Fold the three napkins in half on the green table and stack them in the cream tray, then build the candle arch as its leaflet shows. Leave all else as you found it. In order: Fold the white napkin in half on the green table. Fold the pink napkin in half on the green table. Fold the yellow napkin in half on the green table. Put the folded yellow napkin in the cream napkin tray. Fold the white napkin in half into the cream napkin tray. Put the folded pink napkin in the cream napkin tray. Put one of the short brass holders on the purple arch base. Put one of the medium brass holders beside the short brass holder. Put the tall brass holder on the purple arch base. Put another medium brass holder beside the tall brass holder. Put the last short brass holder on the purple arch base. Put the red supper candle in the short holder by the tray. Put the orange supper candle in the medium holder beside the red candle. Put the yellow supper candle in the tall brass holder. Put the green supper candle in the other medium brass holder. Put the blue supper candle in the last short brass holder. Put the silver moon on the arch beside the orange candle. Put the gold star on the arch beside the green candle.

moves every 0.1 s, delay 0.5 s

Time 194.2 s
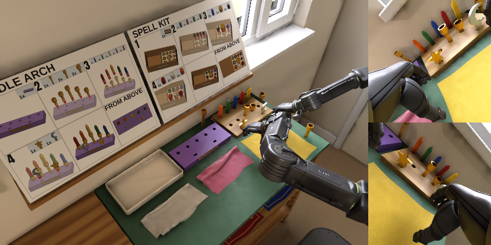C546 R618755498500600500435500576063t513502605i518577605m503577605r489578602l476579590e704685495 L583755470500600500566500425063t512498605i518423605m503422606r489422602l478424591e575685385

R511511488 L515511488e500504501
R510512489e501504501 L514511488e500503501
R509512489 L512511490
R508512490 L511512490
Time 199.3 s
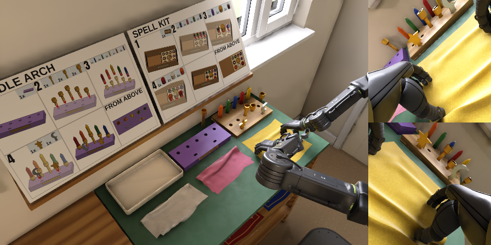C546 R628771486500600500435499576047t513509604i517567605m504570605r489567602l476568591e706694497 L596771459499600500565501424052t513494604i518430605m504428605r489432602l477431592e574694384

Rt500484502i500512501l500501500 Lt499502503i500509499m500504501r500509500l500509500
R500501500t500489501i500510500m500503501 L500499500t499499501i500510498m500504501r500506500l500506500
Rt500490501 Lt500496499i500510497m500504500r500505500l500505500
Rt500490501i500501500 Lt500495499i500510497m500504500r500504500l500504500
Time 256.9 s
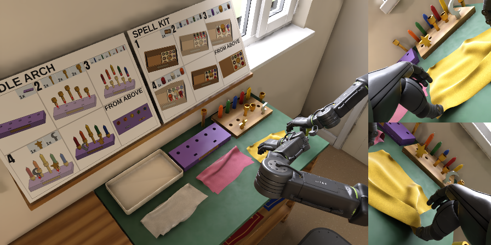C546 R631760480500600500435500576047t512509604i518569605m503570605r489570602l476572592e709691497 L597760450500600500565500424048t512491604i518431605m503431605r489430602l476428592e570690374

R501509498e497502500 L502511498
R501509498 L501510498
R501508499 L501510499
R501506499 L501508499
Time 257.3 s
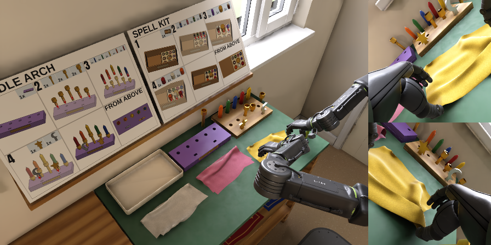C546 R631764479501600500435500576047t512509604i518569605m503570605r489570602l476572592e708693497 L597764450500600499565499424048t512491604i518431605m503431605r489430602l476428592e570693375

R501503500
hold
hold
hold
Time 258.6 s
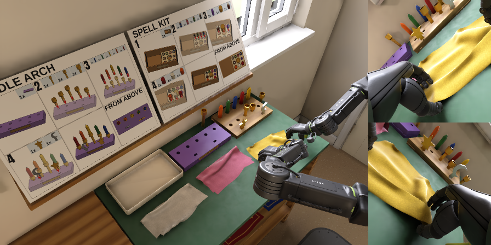C546 R631768478500600500435500576036t512515604i517564605m503565605r489564602l477567592e707695497 L598770450500600499565499424037t513485604i518436605m503436605r489436602l476433592e571695376

Rt500504500i500496500m500496500r500495500l500496500 Lt500496500i500505500m500505500r500505500l501505500
Rt500504500i500496500m500496500r500495500l500495500 Lt500496500i500505500m500505500r500505500l500505500
Rt500504500i500496500m500496500r500495500l500495500 Lt500496500i500505500m500505500r500505500l500505500
Rt500504500i500496500m500496500r500495500l500495500 Lt499496500i500505500m500505500r500505500l500505500
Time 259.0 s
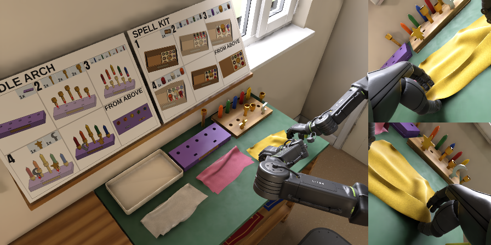C546 R631768478500600500435500576028t512519604i517559605m503560605r489559602l477562592e707695497 L598770450500600499565499424027t513482604i518442605m503442605r489442602l476438592e570695376

Rt500505500i500496500m500496500r500495500l500495500 Lt499496500i500505500m500505500r500505500l500506500
Rt500505500i500496500m500495500r500495500l500494500 Lt500495500i500505500m500505500r500505500l500506500
Rt500505500i500495500m500495500r500495500l500494500 Lt500495500i500506500m500505500r500505500l500506500
Rt500505500i500495500m500495500r500495500l500494500 Lt500495500i500506500m500505500r500505500l500506500
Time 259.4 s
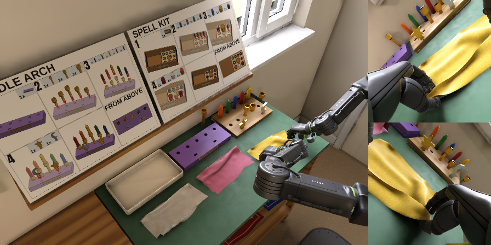C546 R631768478500600500435500576018t513523605i517554605m503555605r489552602l477556592e707695497 L598770450500600499565499424017t513477604i518448605m503448605r489448602l477444592e570695376

Rt500505500i500495500m500495500r500494500l500494500 Lt500495500i500506499m500505500r500505500l500506500
Rt500505500i500495500m500495500r500494500l500494500 Lt500494500i500506498m500506500r500505500l500506499
Rt500506500i500494500m500495500l501495500 Lt500493499
Rt500507500i500494499m500494500 Lt502487496i499508497m501504498
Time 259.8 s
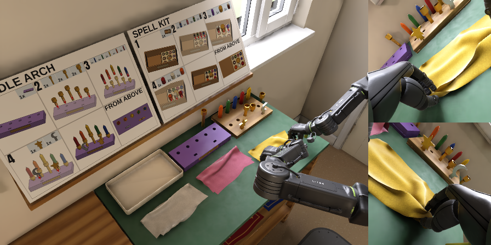C546 R631768478500600500435500576008t513529605i517550605m503549605r489546602l477550592e707695497 L598770450500600499565499424006t513472605i518454606m503454605r489454602l477451592e570695376

R501500499t500508499i500496499m500497499 Lt504471486i497516492m501509494
Rt502522491i499488495m501493496 Lt507459475i496524487m502513492
Rt505540480i497479489m502488493 Lt507456471i495525485m502514491
Rt507548469i496472484m502484491
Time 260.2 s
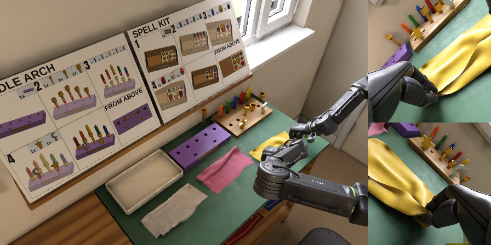C546 R631768478500600500435500576000t513533605i518545606m503544606r489539603l476542592e707695497 L598769449500600499565499424000t512471606i518458606m503459607r489460602l476459592e571695376

Ri495473485 Lt509460473
hold
hold
hold
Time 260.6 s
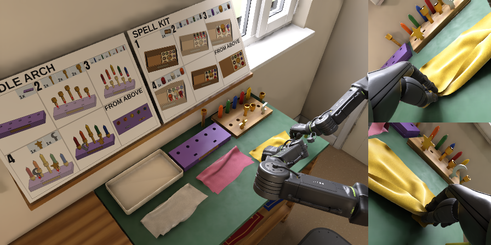C546 R631768478500600500435500576000t513535606i519544606m503542606r489538602l477540592e707695497 L598769449500600499565499424000t510466604i518460605m502458606r489461602l476460591e571695376

Lt509463474
Lm502516491
hold
hold
hold
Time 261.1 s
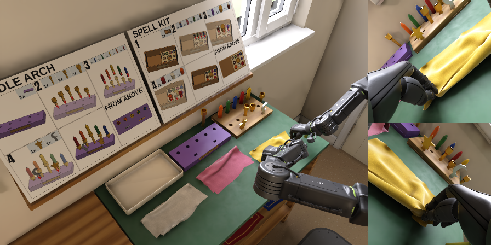C546 R631768478501600500435500576000t513536605i519545606m503542606r489538602l477540592e707695497 L598769449500600499565499424000t510463604i519461605m503457607r489461602l476460591e571695376

hold
R500495501 L499495500
R499491502501500501500 L498490501501500501500
R498487503 L497486502
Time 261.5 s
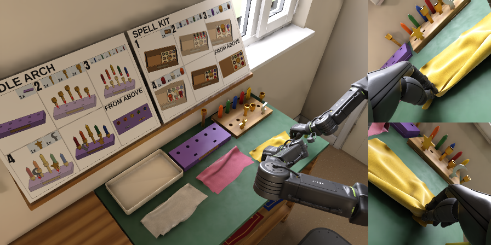C546 R631768478501600500435500576000t513536605i519545606m503542606r489538602l477540592e707695497 L598769449500600499565499424000t509462603i518461604m502456607r489461602l476460591e571695376

R497485503 L497485503
R497484504501500501500 L497484503501500501500
R497484504501499502500 L497484503502500501500
R497484504502499502500 L496483503
R497483504 L496483504502500502500
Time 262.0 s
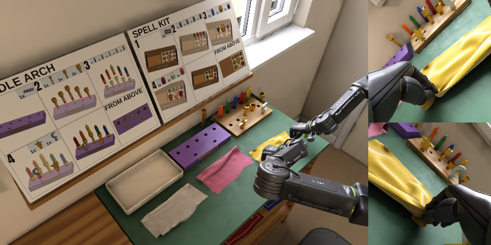C546 R631766479500600501435500576000t513536605i519545606m503542606r489538602l477540592e707694497 L597767450500600500565500424000t509462603i518461604m502456607r489461602l476460591e570694376

R496482505502500502500 L496481504502500502500
R496482506502500502500e501489499 L496481505502500502500e501489500
R495482506503500502500 L496481505503500502500e501488499
R495481506503500502500 L495480506503500503500
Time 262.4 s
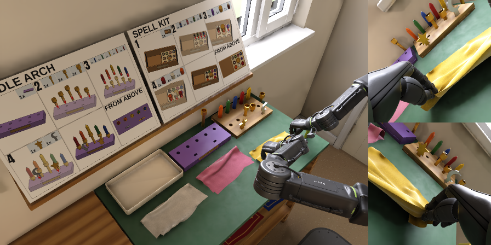C546 R630761480498600502435498576000t513536605i519545606m503542606r489538602l477540592e708692497 L596762451499600501565502424000t509462603i518461604m502456607r489461602l476460591e570692375

R495481506503500503500 L495480506503500503500
R495480506503500503500 L494480506503500503500
R495481506503500503500e500485498 L495481506503500503500
R495481506503500502500e498478496 L495480506503500503500
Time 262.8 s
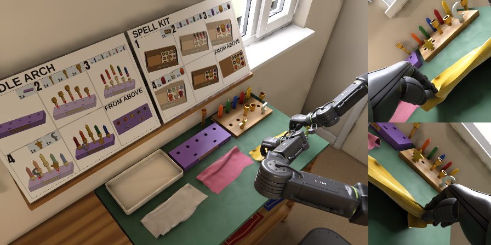C546 R628755483496600504435495576000t513536605i519545606m503542606r489538602l477540592e709688497 L594756453497600504565505424000t509462603i518461604m502456607r489461602l476460591e570688374

R495481506503500502500e498480496 L495480506503500502500
R496481505503500502500e500486497 L495481506503500502500
R496481505503500503500e501491498 L495481506503500502500
R496482505 L495482505503500503500
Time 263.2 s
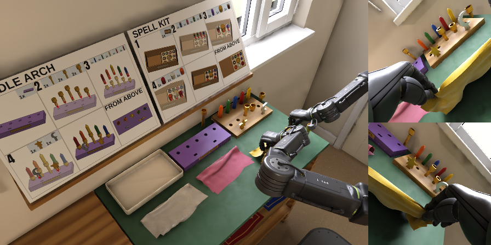C546 R626750485494600507435491576000t513536605i519545606m503542606r489538602l477540592e709686497 L592750455494600507565509424000t509462603i518461604m502456607r489461602l476460591e570686374

R496483505502500503500 L495483505
R496485505502500502500 L496484504502500502500
R496486505503500502500 L496485505503500502500
R496486505503500502500 L496485504503500502500
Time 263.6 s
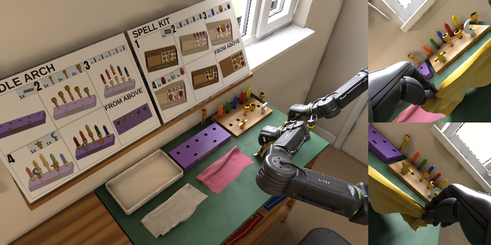C546 R624743487491599511435486575000t513536605i519544606m503542606r489538602l477540592e709679495 L590743458491599510565514425000t509462603i518461604m502456607r489461602l476460591e571683373

R496485504 L496486504503500502500
R497486503502500502500 L497487504502500502500
R498490502 L498490503
R500495501
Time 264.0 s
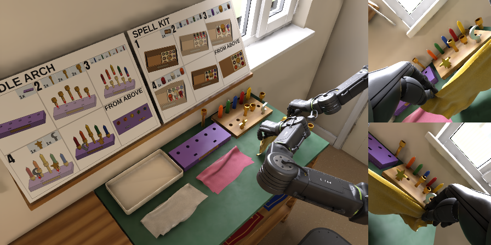C546 R622738489489598513436483575000t513536605i519544606m503542606r489538602l477540592e710677495 L588738460489599513564517425000t509462603i518461604m502456607r489461602l476460591e571681372

hold
hold
hold
hold
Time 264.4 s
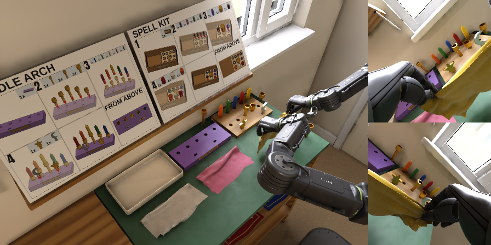C546 R621734490487598515436480574000t513536605i519544606m503542606r489538602l477540592e710676495 L587734461487598515564520426000t509462603i518461604m502456607r489461602l476460591e571680372

hold
hold
hold
hold
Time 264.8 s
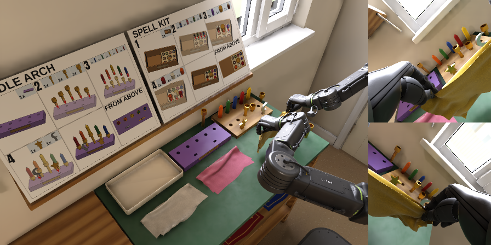C546 R621733491486598516436479574000t513536605i519544606m503542606r489538602l477540592e710676495 L587733462487598516564520426000t509462603i518461604m502456607r489461602l476460591e571679372

R499492497501500501500 L500492497501500501500
R498485495502500502500e497490496 L498485495502500502500
R496477493503500502500e496481493 L497477493503500503500e500489490
R496474491503500502500e495475490 L497474492503500503500
R495472491503500503500e495475490 L497472491503500503500
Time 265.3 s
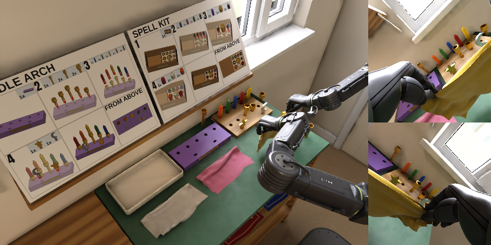C546 R621733491486598516436479574000t513536605i519544606m503542606r489538602l477540592e710676495 L587733462487598516564521426000t509462603i518461604m502456607r489461602l476460591e571679372

R495470490503500503500e496474488 L496471491503500503500e502483486
R495468490504500503500e496472486 L496469491504500503500e504479485
R495467490504500503500e496473486 L496467491504500503500e505480484
R495467489504500504500e496473484 L496467490504500503500e504484484
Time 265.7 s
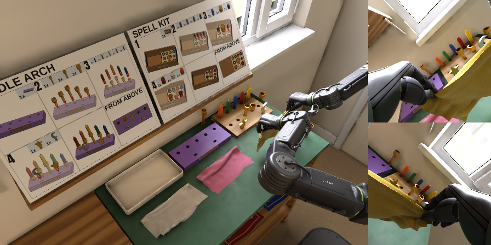C546 R619727489485597518437476574000t513536605i519544606m503542606r489538602l477540592e709671493 L586727460484597518563524426000t509462603i518461604m502456607r489461602l476460591e571676369

R494468490504500504500e497473483 L496468491503500503500
R495470490504500503500e497476484 L497470491503500504500
R495472492503500503500e498482487 L497471492503500503500
R496474492503500503500 L497473493503500503500
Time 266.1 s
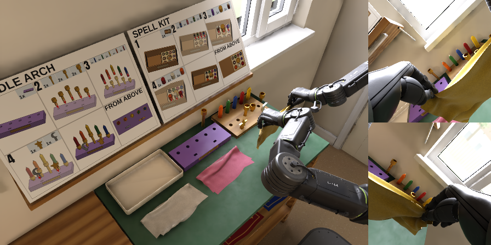C546 R618719487482596522437472573000t513536605i519544606m503542606r489538602l477540592e708664490 L584719458481596522562529427000t509462603i518461604m501456607r489461602l476460591e572672365

R497477493t507545471 L497477494503499503500
R498484495502500502500t504535481i497480490m501490494r500503500l499503500 L499484495
R499491497t501512494i498494497m500501498r500507500l499506500 L500491497
Rt499494499i499507500m500508499r500510500l500509500
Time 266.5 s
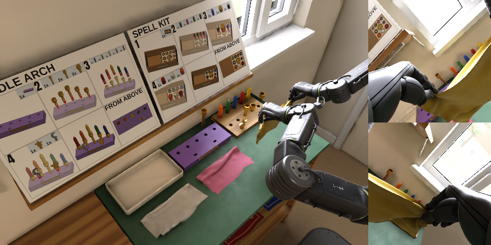C546 R615708483478594526439466571000t513536605i519544606m503542606r489538602l477540592e708655484 L583708455478594526561534428000t509462603i518461604m501456607r489461602l476460591e573667359

Rt499491499i499506499m500508499l500508500
Rt500490499i500506499m500507500r500507500
Rt500495500i500502500m500503500l500504500
Rm499500500l500503500
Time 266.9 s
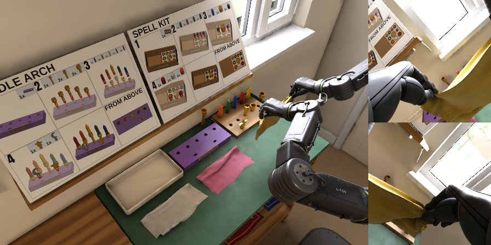C546 R614701481476593528440463571000t513536606i518545606m504543606r489539602l477541592e707651482 L581701453475593528561538430000t509462603i518462604m501456607r489461602l476460591e574665356

Rt500497500i500503500m500502500r500505500l500506500
Rt500496500i500504500m500504500r500505500l500506500
hold
Ri500502500
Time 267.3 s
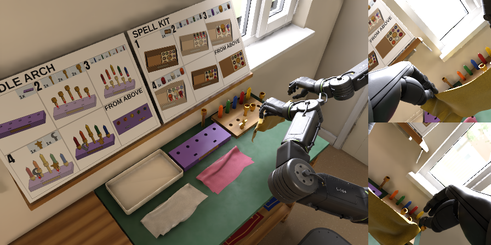C546 R614701481475593528440462570012t513527604i518551605m503552605r489550602l477551592e707650481 L581701453475593528561538430000t509462603i518462604m501456607r489461602l476460591e574665355

Rt500498500i500502500m500502500r500502500l500502500
Rt500494500i500506500m500505500r500505500l500505500
Rt500495500i500505500
hold
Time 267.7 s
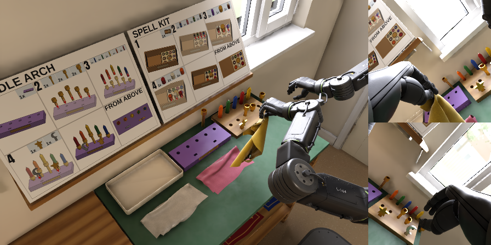C546 R614701481475593528440462570018t512524604i518555606m503555605r489555602l477557592e707650481 L581701453475593528561538430000t509462603i518462604m501456607r489461602l476460591e574665355

hold
hold
Rt500497500i500502500m500502500r500503500l500502500
Rt500495500i500505500m500505500r500506500l500505500
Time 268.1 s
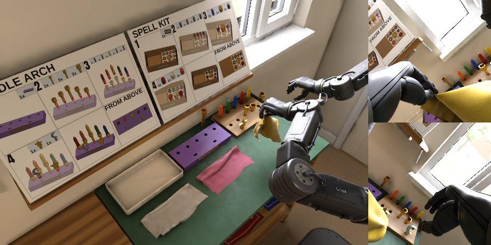C546 R614701481475593528440462570025t512520604i518559606m503559605r489559602l477561592e707650481 L581701453475593528561538430000t509462603i518462604m501456607r489461602l476460591e574665355

hold
hold
hold
hold
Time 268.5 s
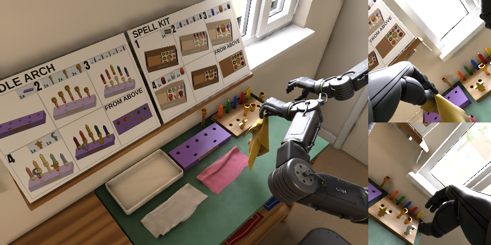C546 R614701481475593528440462570029t512518604i518561605m503560605r489561602l477562592e707650481 L581701453475593528561538430000t509461603i518462604m501456607r489461602l476460591e574665355

Rt500497500i500502500m500502500r500502500l500502500
Ri500503500m500503500l500503500
hold
hold
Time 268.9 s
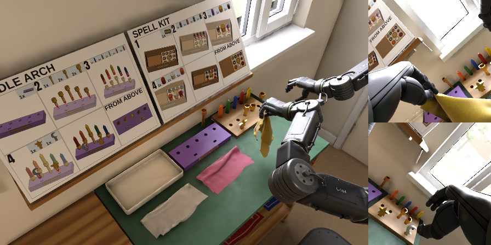C546 R614701481475593528440462570039t512514604i518565606m503565605r489566602l477567592e707650481 L581701453475593528561538430000t509461603i518462604m501456607r489461602l476460591e574665355

Rt501498500i500502500m500502500r500502500l500502500
Rt501497500i500502500m500503500r500503500l500503500
Ri500502500
hold
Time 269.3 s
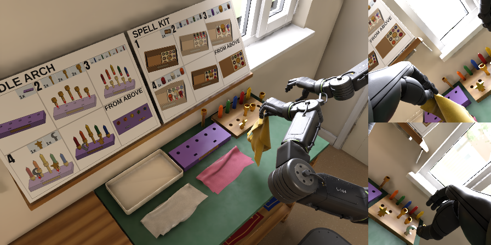C546 R614701481475593528440462570044t512511604i518568606m503568605r489568602l476570592e707650481 L581701453475593528561538430000t509461603i518462604m501456607r489461602l476460591e574665355

Rt500499500
hold
hold
hold
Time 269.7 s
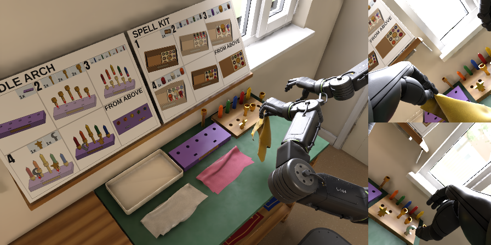C546 R614701481475593528440462570048t513509604i518570606m503570605r489570602l476573592e707650481 L581701453475593528561538430000t509461603i518462604m501456607r489461602l476460591e574665355

hold
L502500500
hold
hold
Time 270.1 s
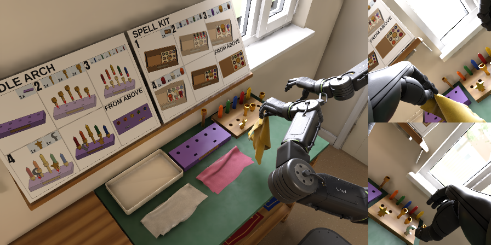C546 R614701481475593528440462570050t513508604i518570606m503571605r489571602l476573592e707650481 L581701453475593528561538430000t509461603i518462604m501456607r489461602l476460591e574665355

hold
hold
hold
hold
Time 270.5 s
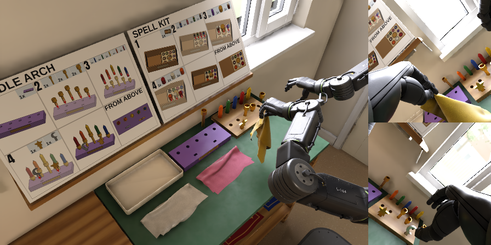C546 R614701481475593528440462570050t513508604i518570606m503571605r489571602l476573592e707650481 L581701453475593528561538430000t509461603i518462604m501456607r489461602l476460591e574665356

hold
hold
hold
hold
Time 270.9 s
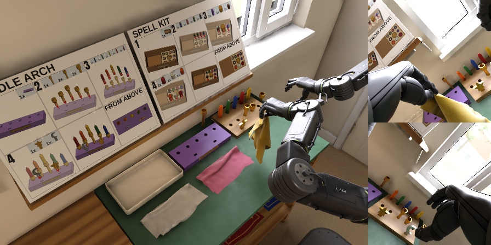C546 R614701481475593528440462570050t513508604i518570606m503571605r489571602l476573592e707650481 L582701453475593528561538430000t509461603i518462604m501456607r489461602l476460591e574665356

hold
hold
hold
R502501500497499502500 L501496500501500501500
